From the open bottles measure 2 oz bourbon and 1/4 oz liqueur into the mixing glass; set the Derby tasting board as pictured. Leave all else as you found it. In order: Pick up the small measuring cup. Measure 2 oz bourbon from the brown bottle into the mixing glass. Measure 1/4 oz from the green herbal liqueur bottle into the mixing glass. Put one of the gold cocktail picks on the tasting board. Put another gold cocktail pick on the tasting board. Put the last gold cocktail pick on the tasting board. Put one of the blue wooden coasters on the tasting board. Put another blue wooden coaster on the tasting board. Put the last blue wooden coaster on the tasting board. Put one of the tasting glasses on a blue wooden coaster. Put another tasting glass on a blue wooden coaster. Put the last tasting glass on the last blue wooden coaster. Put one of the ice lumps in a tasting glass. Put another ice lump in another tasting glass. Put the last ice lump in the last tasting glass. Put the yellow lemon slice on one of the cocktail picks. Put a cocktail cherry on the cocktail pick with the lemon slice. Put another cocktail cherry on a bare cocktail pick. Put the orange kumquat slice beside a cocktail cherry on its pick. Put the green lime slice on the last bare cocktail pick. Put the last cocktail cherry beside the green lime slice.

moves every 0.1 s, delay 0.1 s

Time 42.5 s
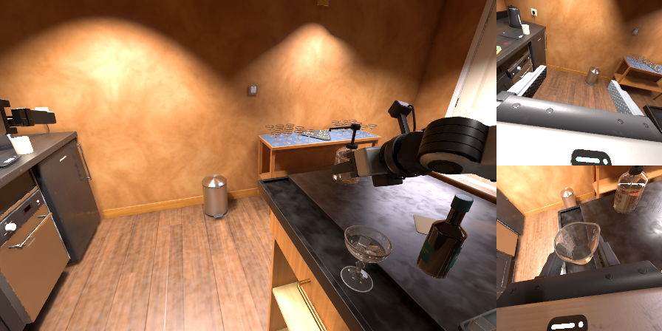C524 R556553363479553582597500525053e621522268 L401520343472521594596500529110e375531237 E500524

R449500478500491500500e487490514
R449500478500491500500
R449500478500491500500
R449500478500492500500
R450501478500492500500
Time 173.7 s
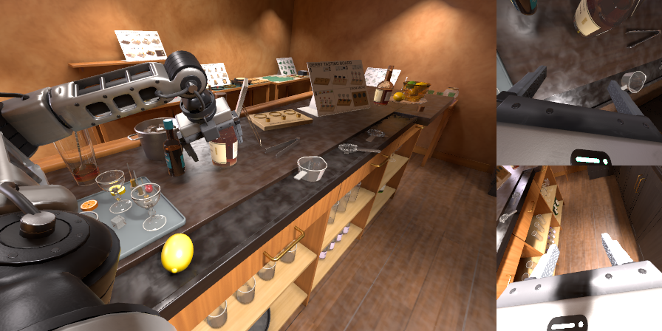C530 R635534269554553565577500436076e612522163 L482561376511588546591472531109e413529320 E548530

L468492489493489508500e495479489
L473490488494491508500e497481491
L478489488494493507500e499481492
L483489490495494507500e501481494
L487489491496495506500e503483496
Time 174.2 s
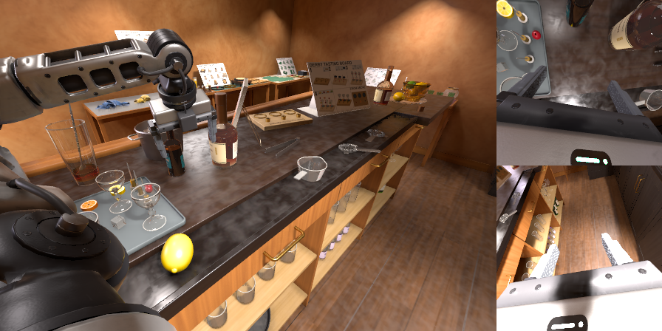C530 R635534269554553565577500436076e612522163 L466556370492594535587489548109e411519314 E548530

L490490492497496505500e502486496
L492491493498497504500e503488497
L495493494498497504500e503489498
L497496496
L499498498499499501500
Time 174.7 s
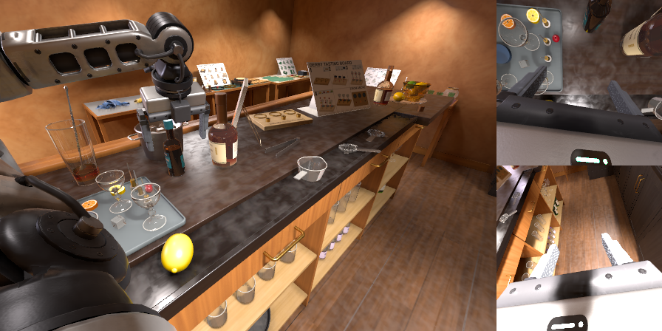C530 R635534269554553565577500436076e612522163 L462551366482594529584499554109e412511312 E548530

hold
L500500500
hold
hold
L489504503499495499460
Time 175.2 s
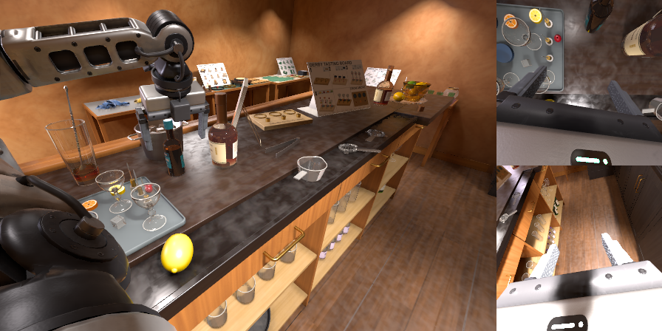C530 R635534269554553565577500436076e612522163 L462551366482594529584500555109e412511312 E548530

L477509506498490498460
L468512508497486497460
L464513509496485496460
L463514510496484496465
L463514510496483496500
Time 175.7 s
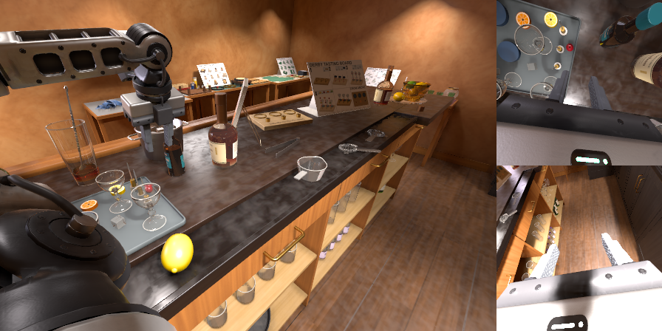C530 R635534269554553565577500436076e612522163 L448556370482596520570499571030e409510307 E548530

L463514510496483496500
L463516510497484496500
L465524510498487497500
L468531509498491498500
L476531507499495500500
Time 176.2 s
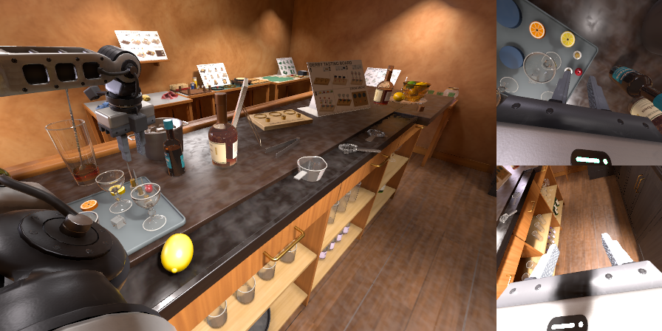C530 R635534269554553565577500436076e612522163 L428567375485598509548500588030e407510304 E548530

L484526505
L493515502
L498505500
hold
hold
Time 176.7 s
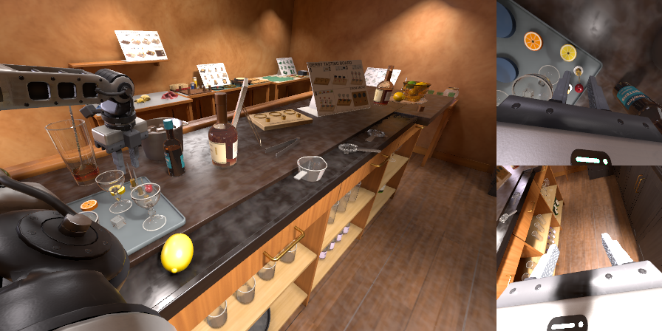C530 R635534269554553565577500436076e612522163 L423576376484598508545500589030e407512305 E548530

L500507501
L500515501500500499500
L500519501
L499518500
L500517500
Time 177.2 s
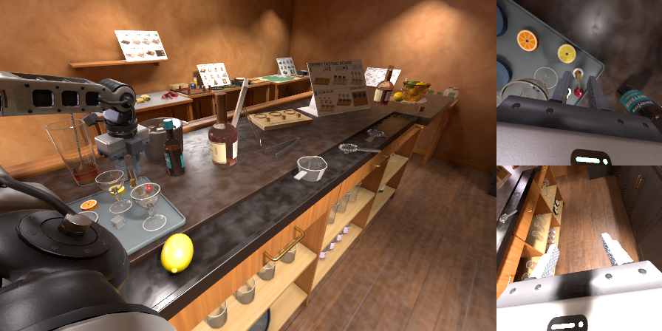C530 R635534269554553565577500436076e612522163 L422582377485599508545500589030e407513306 E548530

L500515500
L500509500
hold
hold
L500500500500500500479
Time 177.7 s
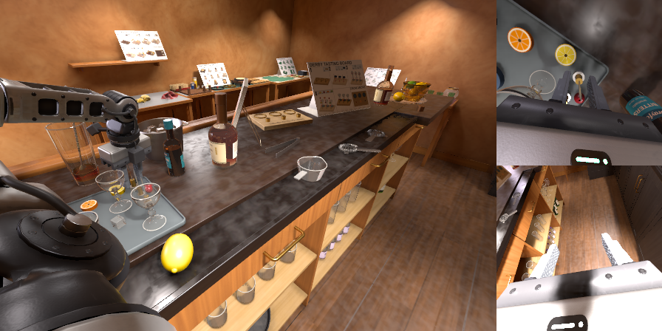C530 R635534269554553565577500436076e612522163 L422587377485599508545500589030e407514307 E548530

hold
hold
hold
hold
L500500500500500500497
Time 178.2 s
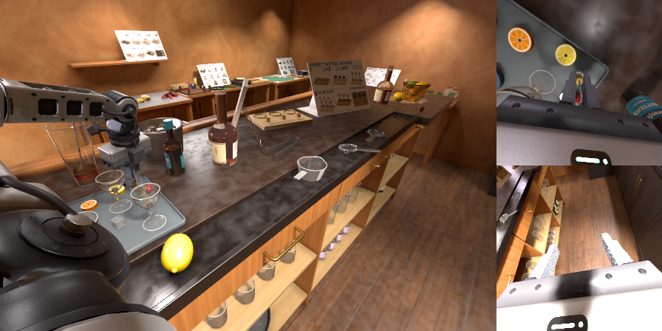C530 R635534269554553565577500436076e612522163 L422587377485599508545500589011e407514307 E548530

hold
hold
L500490500e498502498
L500479500
L500466500
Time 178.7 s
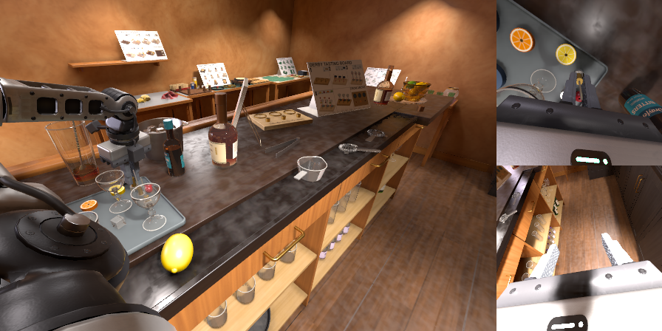C530 R635534269554553565577500436076e612522163 L422584377485599508545500589011e407514306 E548530

L503459499499501500500
L516459494500505500500
L531466488500510500500
L542475484500513500500
L547482482500514500500e502501504
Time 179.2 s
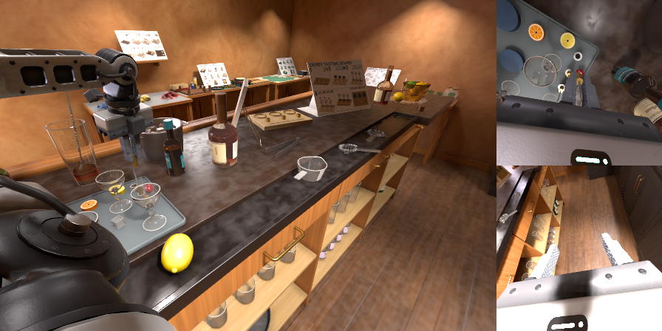C530 R635534269554553565577500436076e612522163 L431565373486599510554500584011e407510304 E548530

L549486481499515500500
L549486481499516500500
L550487481500516500500
L548487482500515499500
L541489484499512499500e511502517
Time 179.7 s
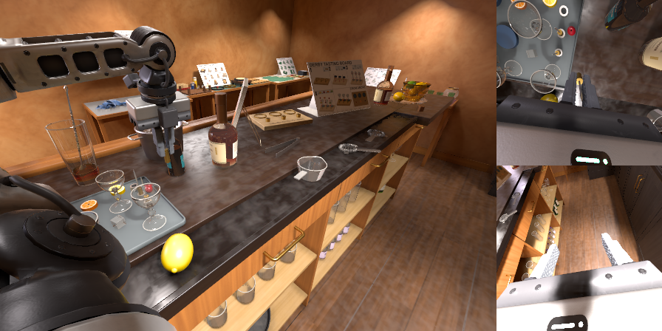C530 R635534269554553565577500436076e612522163 L458557363488598513575500566011e409511308 E548530

L531491488499509500500e511497513
L518495493500506500500
hold
hold
hold
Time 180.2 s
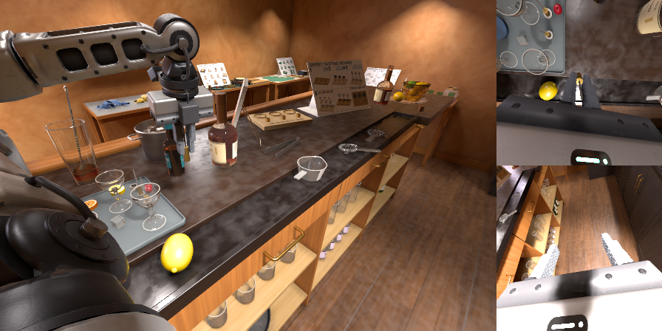C530 R635534269554553565577500436076e612522163 L469554359490598514583500556011e413512314 E548530

hold
B506500501
B515500502
B527500504
B537500505
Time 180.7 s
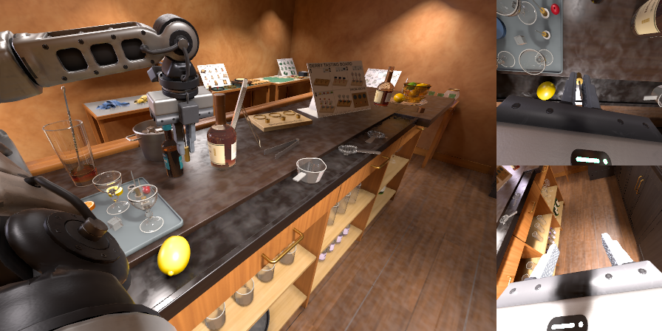C530 R635534269554553565577500436076e612522162 L469554359491599514583500556011e413512314 E548530

B547500507
B555501508
B561501509
B565500509
B567500509
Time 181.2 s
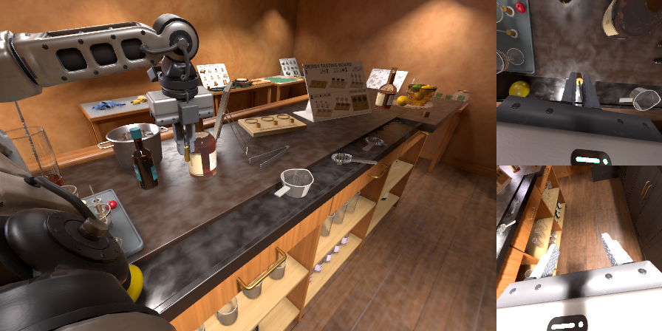C530 R635534269554553565577500436076e609522160 L469554359490599514583500556011e411512312 E548530

B568501509
B567501509
B564501509
B558500509
B551500508
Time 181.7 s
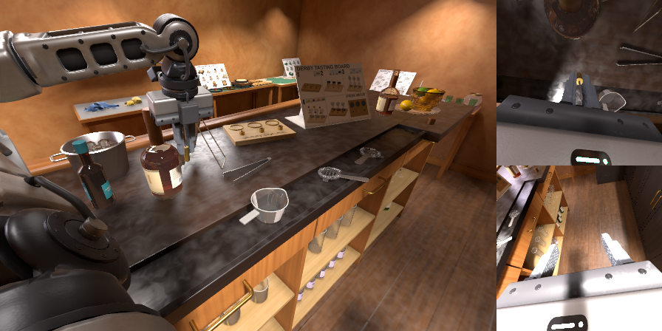C530 R635534269554553565577500436076e609522160 L469554359490599514583500556011e411512312 E548530

B543500506
B535500505
B524500503
B513500502
B506500500
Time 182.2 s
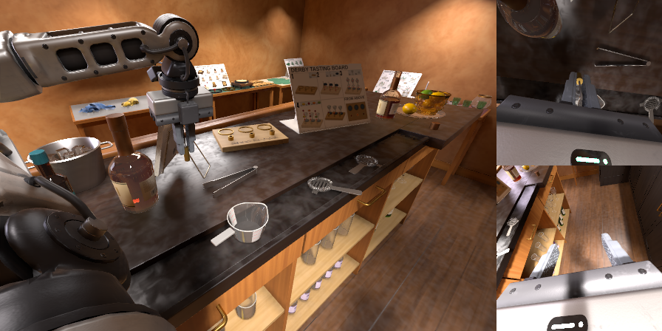C530 R635534269554553565577500436076e611522162 L468554359490599514583500556011e412512313 E548530

B509500499
B520500497
B533500496
B544500495
B552500494
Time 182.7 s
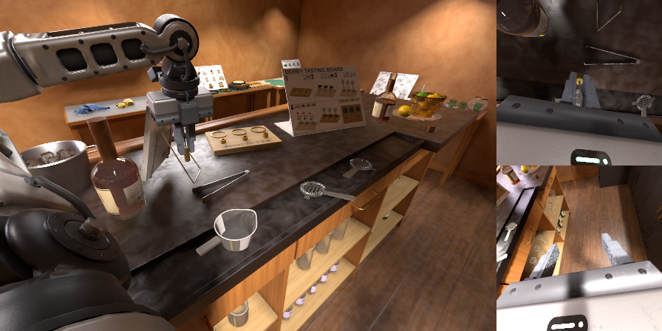C530 R635534269554553565577500436076e611522162 L469554359490599514583500556011e412512312 E548530

B559500493
B564500492
B567499492
B568499492
B567499492
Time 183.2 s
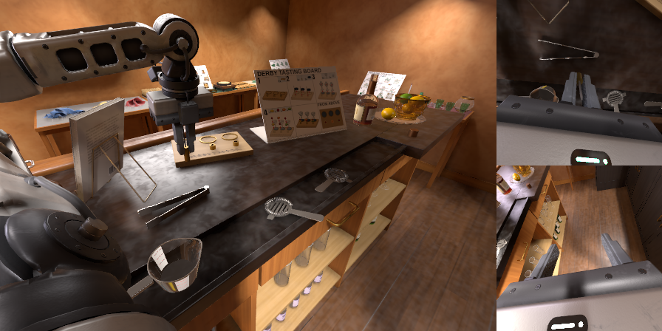C530 R635534269554553565577500436076e610522161 L469554359490599514583500556011e410512311 E548530

B565500492
B560500493
B554500493
B546499494
B536500495
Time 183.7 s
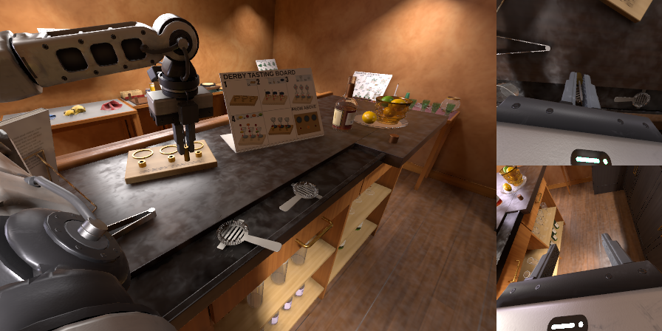C530 R635534269554553565577500436076e610522161 L469554359490599514583500556011e411512312 E548530

B526500497
B515500498
hold
hold
hold
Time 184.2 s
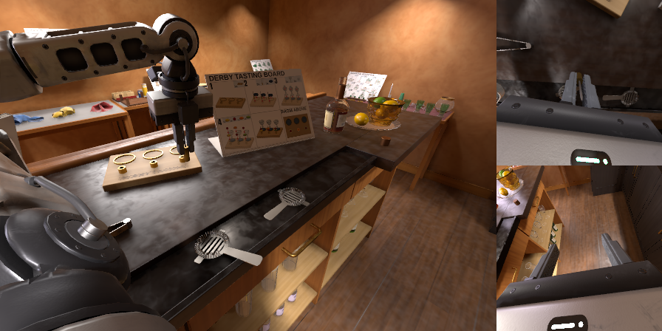C530 R635534269554553565577500436076e612522163 L468554359490599514583500556011e413512314 E548530

hold
hold
hold
hold
L495505513500504500500
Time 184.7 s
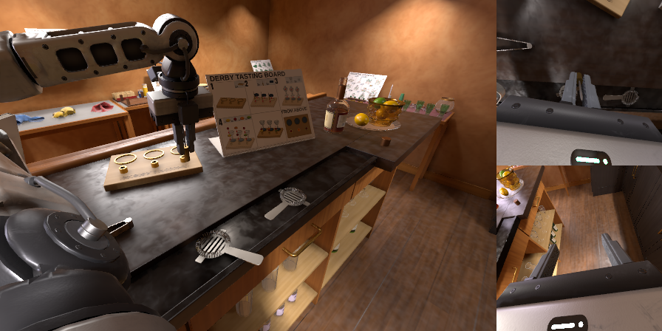C530 R635534269554553565577500436076e612522163 L469554359490599514583500556011e413512314 E548530

L491510527500508500500
L486515539500512500500
L483518546500514500500
L483519549500515500500
L483518549501515500500
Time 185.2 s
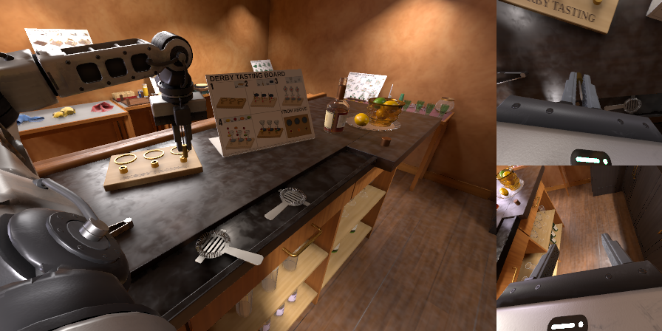C530 R635534269554553565577500436076e612522163 L462561377493599515592500540011e415516317 E548530

L485516544501513500500
L487514538501512500500
L487513536501511500500
L486513536501510500500
L486516536500510500500
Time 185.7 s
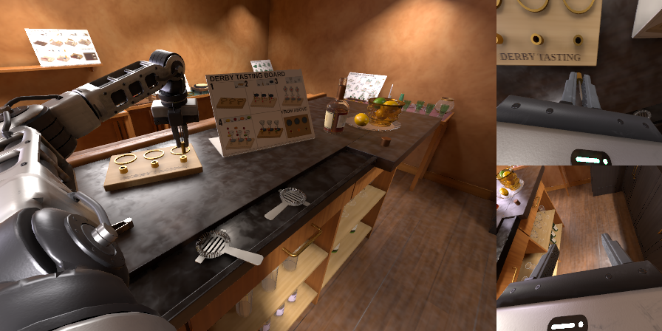C530 R635534269554553565577500436076e612522163 L454569398498599517598499518011e421533327 E548530

L491514534501511501500
L493517525501508502500
L495515516501505501500
L498508508
hold
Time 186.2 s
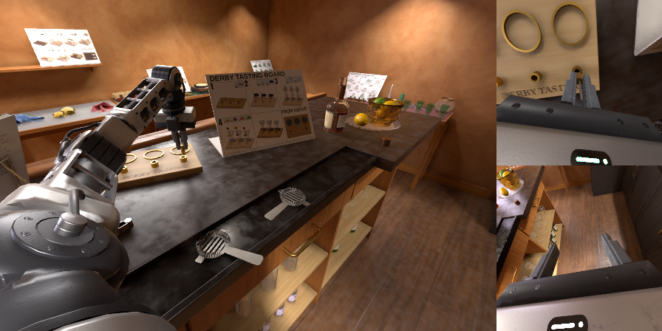C530 R635534269554553565577500436076e612522163 L449577411500599517600500504011e434547335 E548530

hold
hold
hold
hold
L498501500
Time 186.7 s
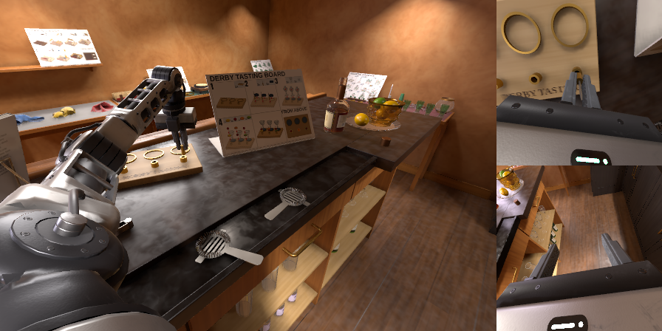C530 R635534269554553565577500436076e612522163 L450577411499598518600500504011e435547335 E548530

L497503501
L498504501
L499505500
L499505500
L499505500
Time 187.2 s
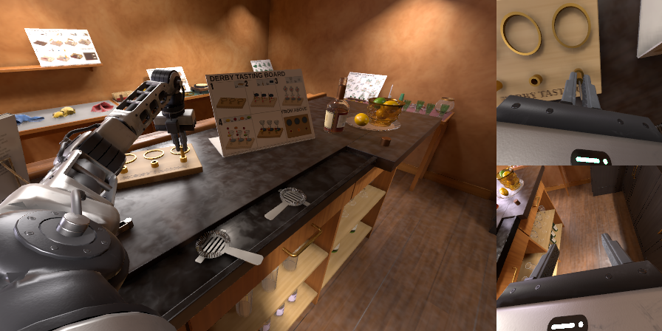C530 R635534269554553565577500436076e612522163 L449579412499598518600500504011e434547335 E548530

L500505500
L500506500
L500505500
L500505500
L500505500
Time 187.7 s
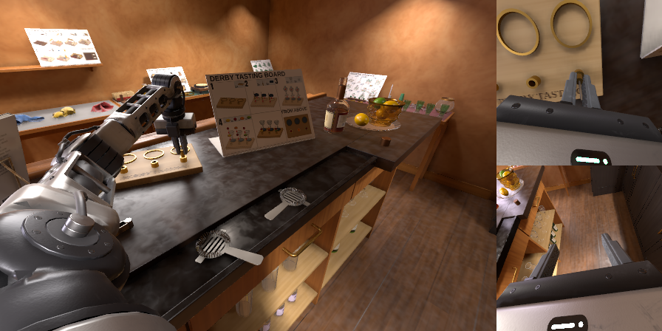C530 R635534269554553565577500436076e612522163 L449581411499598518600500504011e433547334 E548530

L500505500
hold
hold
L500501500500500500515
hold
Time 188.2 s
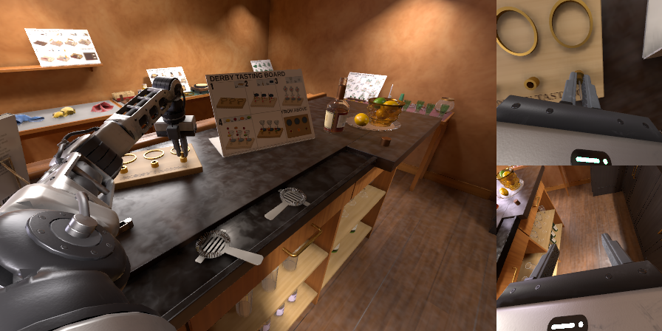C530 R635534269554553565577500436076e612522163 L449583411499598518600500504011e433548334 E548530

hold
hold
L500499500
L500492500
L500482500
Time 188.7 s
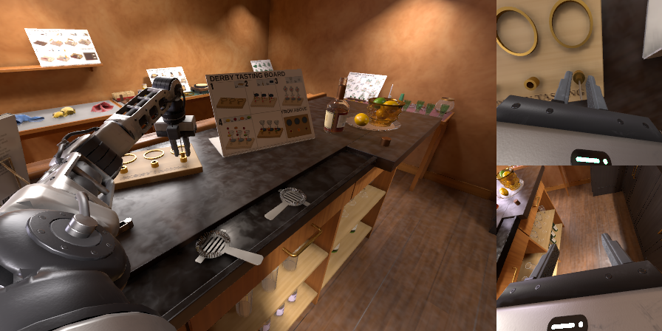C530 R635534269554553565577500436076e612522163 L449583411499598518600500504026e433548334 E548530

L500468500
L502459500
L514461495500498500500
L529471489500495500500
L540481485500493500500e509498504
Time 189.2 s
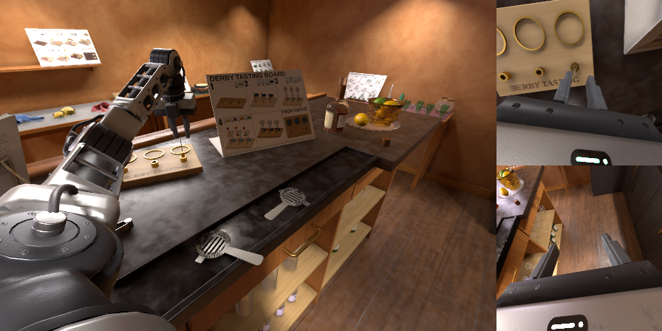C530 R635534269554553565577500436076e612522163 L453565410499598518600500506026e438544337 E548530

L545488483500493500500e506496503
L547491482499493500500e509494504
L548492481499493500500e512491506
L549492481500492500500e515492506
L548492482500492500500e516489506
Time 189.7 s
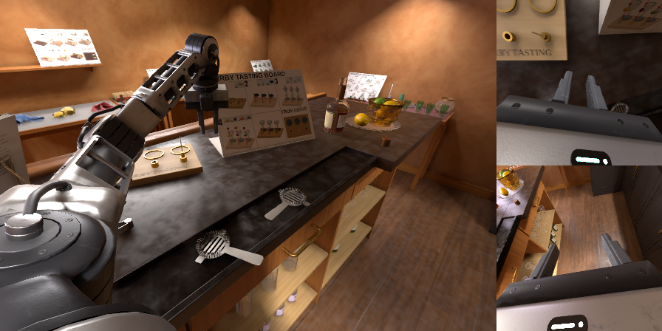C530 R635534269554553565577500436076e612522163 L477559401496598517598500519026e443541340 E548530

L548492482499493499500e519486507
Re500501500 L547491482499493499500e522486506
L541493484500494500500e521488504
L532494488500495500500e518490503
L518497493e509494501
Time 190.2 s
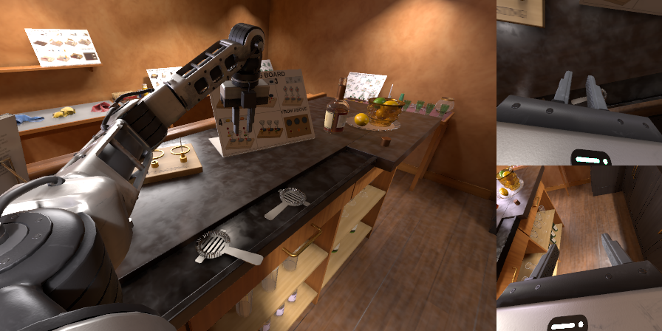C530 R635534269554553565577500436076e612522163 L500555392494598517595500532026e453535343 E548530

hold
hold
hold
hold
hold
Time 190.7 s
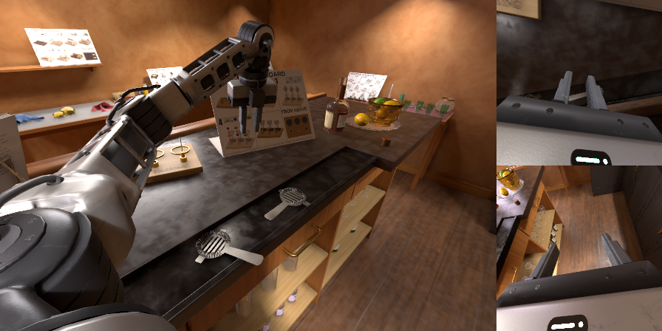C530 R635534269554553565577500436076e612522163 L503554391494598516594500533026e456533343 E548530

B498500500
B495500500
B489500500
B483500500
B477500500
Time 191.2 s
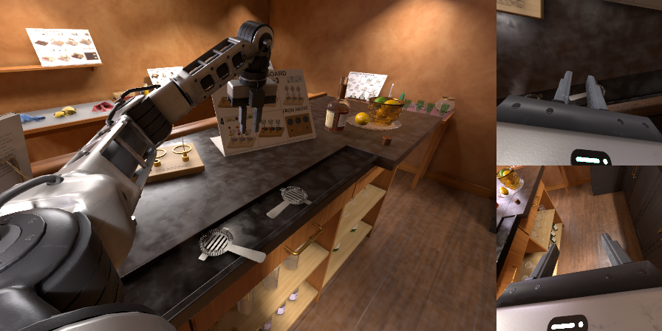C530 R635534269554553565577500436076e613522164 L503555391494599516594500533026e456533343 E548530

B471500500
B465500500
B460500499
B455500499
B451500499
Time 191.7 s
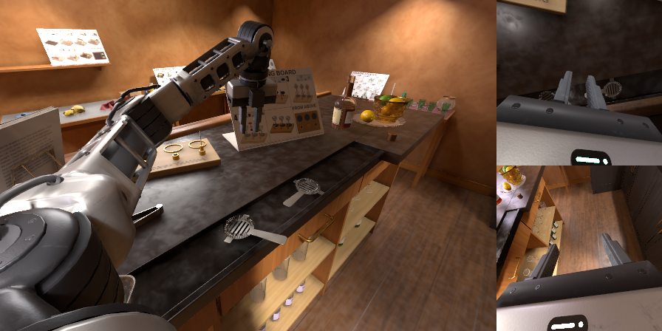C530 R635534269554553565577500436076e614522165 L503554391494599516594500533026e457533345 E548530

B446500500
B442500500
B438500500
B435500499
B432500499
